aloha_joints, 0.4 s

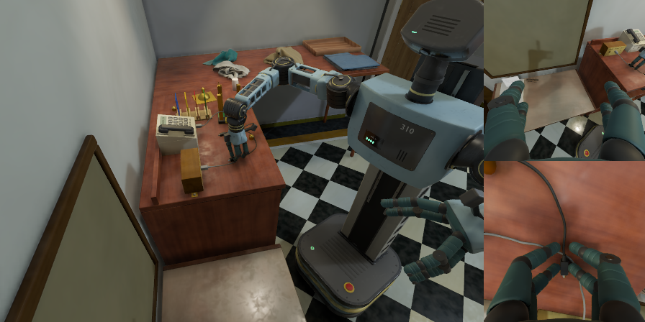R joints 73 89 -81 110 -93 83 116, 397 -423 20, 0 0 -100, 7 100 0, 12, tips 18 -13 131, 19 15 131, -19 14 131, -19 -14 131. L joints 24 59 16 136 -90 85 -78, 429 218 288, 63 -54 -56, -62 -78 6, 112, tips 19 66 131, 19 -66 131, -19 -66 131, -19 66 131. Torso joints 599. Base. Camera 808 276 715, -39 -63 -67, -84 54 -2
[0.427, 1.025, 0.280, 2.375, -1.578, 1.477, -1.359, 1.00, 0.019, 0.066, 0.131, 0.019, -0.066, 0.131, -0.019, -0.066, 0.131, -0.019, 0.066, 0.131, 1.270, 1.545, -1.408, 1.925, -1.626, 1.441, 2.021, 0.10, 0.018, -0.013, 0.131, 0.019, 0.015, 0.131, -0.019, 0.014, 0.131, -0.019, -0.014, 0.131, 0.599, 0.000, 0.000, 0.000]

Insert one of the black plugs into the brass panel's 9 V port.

[0.430, 1.026, 0.277, 2.374, -1.578, 1.475, -1.358, 1.00, 0.019, 0.066, 0.131, 0.019, -0.066, 0.131, -0.019, -0.066, 0.131, -0.019, 0.066, 0.131, 1.257, 1.542, -1.416, 1.920, -1.632, 1.423, 2.018, 0.00, 0.018, -0.005, 0.131, 0.019, 0.008, 0.131, -0.019, 0.014, 0.131, -0.019, -0.015, 0.131, 0.599, 0.000, 0.000, 0.000]
